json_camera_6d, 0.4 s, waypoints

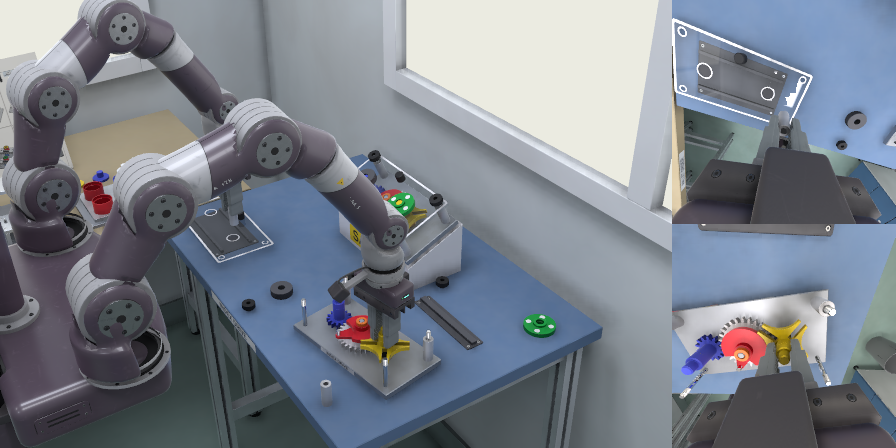R 83 189 1439, 4 84 54, 68 37 -63, 21. L -211 -37 1717, 5 84 54, 64 38 -67, 17. Base. Camera 998, -4 -84 -54
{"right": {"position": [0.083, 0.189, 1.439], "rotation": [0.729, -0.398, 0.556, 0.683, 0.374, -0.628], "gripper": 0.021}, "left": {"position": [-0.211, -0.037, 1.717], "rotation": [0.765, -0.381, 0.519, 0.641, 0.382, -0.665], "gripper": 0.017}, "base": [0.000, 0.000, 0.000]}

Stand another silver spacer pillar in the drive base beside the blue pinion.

{"right": {"position": [0.083, 0.190, 1.439], "rotation": [0.729, -0.398, 0.557, 0.683, 0.373, -0.628], "gripper": 0.032}, "left": {"position": [-0.211, -0.037, 1.717], "rotation": [0.765, -0.381, 0.519, 0.641, 0.382, -0.665], "gripper": 0.000}, "base": [0.000, 0.000, 0.000]}
